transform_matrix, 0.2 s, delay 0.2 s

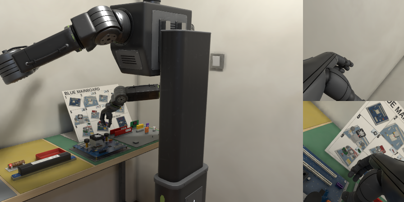R 470 -121 906, 2 1 -100, 100 -2 2, 28, tips 13 17 104, 20 58 105, 5 58 105, -8 34 56, -18 33 50. L 583 73 1306, -12 -98 17, -96 7 -27, 81, tips 13 10 103, 18 -89 104, 3 -89 105, -11 -90 102, -24 -88 86. Base. Camera -622 763 1330, 64 -74 -21, -75 -66 2
right matrix: 0.015 1.000 0.019 0.470 1.000 -0.015 0.013 -0.121 0.013 0.019 -1.000 0.906; gripper: 0.028; thumb: 0.013 0.017 0.104; index: 0.020 0.058 0.105; middle: 0.005 0.058 0.105; ring: -0.008 0.034 0.056; little: -0.018 0.033 0.050
left matrix: -0.255 -0.959 -0.120 0.583 0.199 0.069 -0.977 0.073 0.946 -0.273 0.174 1.306; gripper: 0.081; thumb: 0.013 0.010 0.103; index: 0.018 -0.089 0.104; middle: 0.003 -0.089 0.105; ring: -0.011 -0.090 0.102; little: -0.024 -0.088 0.086
base: 0.000 0.000 0.000

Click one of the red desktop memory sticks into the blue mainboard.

right matrix: 0.015 0.999 0.047 0.515 1.000 -0.015 0.010 -0.222 0.011 0.047 -0.999 0.889; gripper: 0.015; thumb: 0.013 0.029 0.102; index: 0.019 0.052 0.104; middle: 0.005 0.051 0.103; ring: -0.008 0.034 0.055; little: -0.018 0.033 0.049
left matrix: -0.256 -0.959 -0.120 0.583 0.200 0.068 -0.977 0.073 0.946 -0.274 0.174 1.306
